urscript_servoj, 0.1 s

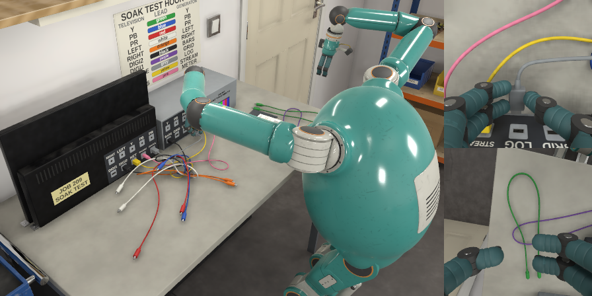R joints 108 119 -75 126 111 -88 -72, 342 -405 1051, 11 2 -99, -25 97 -1, 26, tips 0 -22 130, 12 21 131, -12 21 130. L joints 104 35 -79 62 93 -83 -42, 608 67 901, 4 -3 -100, 1 100 -2, 13, tips 0 14 145, 12 -15 146, -12 -15 146. Torso joints 443. Base. Camera -332 1072 1785, 51 -64 -57, -78 -63 1
servoj([1.8764, 2.0798, -1.3157, 2.1960, 1.9360, -1.5369, -1.2651]) # right
rq_move(202) # right
set_thumb([0.000, -0.022, 0.130]) # right
set_index([0.012, 0.021, 0.131]) # right
set_middle([-0.012, 0.021, 0.130]) # right
servoj([1.8209, 0.6085, -1.3739, 1.0828, 1.6210, -1.4508, -0.7257]) # left
rq_move(230) # left
set_thumb([0.000, 0.014, 0.145]) # left
set_index([0.012, -0.015, 0.146]) # left
set_middle([-0.012, -0.015, 0.146]) # left
set_torso([0.443])
set_base([0.000, 0.000, 0.0000])

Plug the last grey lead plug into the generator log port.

servoj([1.8760, 2.0800, -1.3163, 2.1952, 1.9358, -1.5363, -1.2664]) # right
set_index([0.012, 0.021, 0.130]) # right
servoj([1.8350, 0.5532, -1.3846, 0.9751, 1.6130, -1.4743, -0.7673]) # left
rq_move(255) # left
set_thumb([0.000, 0.000, 0.139]) # left
set_index([0.012, -0.004, 0.142]) # left
set_middle([-0.012, -0.005, 0.143]) # left
set_base([0.000, 0.000, -0.0002])
